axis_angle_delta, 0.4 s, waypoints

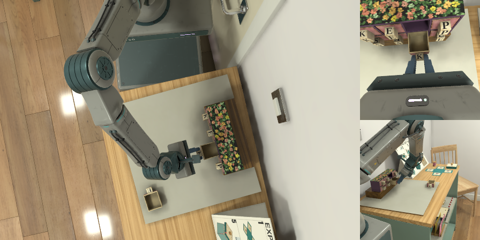R 585 126 874, -11 56 -82, 98 18 -1, 20. Camera 559 80 2214, -7 0 -100, 9 100 -1

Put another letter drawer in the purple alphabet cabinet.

position: -0.2 1.0 0.0; gripper: 1.9
